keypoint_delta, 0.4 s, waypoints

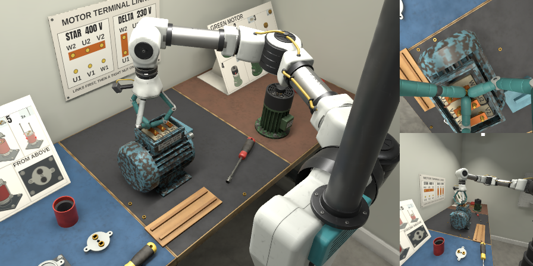R -113 759 891, 1 100 0, 25 0 97, 4, tips 0 -8 166, 7 6 167, -8 4 168. Base. Camera 947, 3 65 76, 100 -5 0

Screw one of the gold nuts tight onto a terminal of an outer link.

R500500499486500519512500481t500505497i493493495m509495495 B500500500
